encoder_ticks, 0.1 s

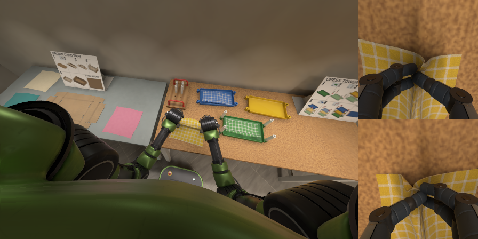R joints -25 -6 110 -18 -68 -152, 462 -79 47, 0 0 -100, -100 3 0, 0, tips 0 4 141, 12 11 144, -12 11 146. L joints -19 -7 111 -13 -66 -160, 468 111 47, 0 0 -100, 100 -1 0, 0, tips 0 0 140, 12 -10 144, -12 -12 143. Torso joints 709. Base. Camera 95 14 846, 45 10 -89, 22 -97 0
1763,1983,3296,1841,1273,318,0,0,4,141,12,11,144,-12,11,146,1829,1970,3310,1897,1296,226,0,0,0,140,12,-10,144,-12,-12,143,709,0,0,2048

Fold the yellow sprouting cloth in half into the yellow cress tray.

1765,1984,3308,1843,1261,312,0,0,24,125,12,-7,136,-12,-13,133,1830,1972,3321,1898,1284,223,0,0,-18,127,12,8,135,-12,5,136,709,0,0,2048
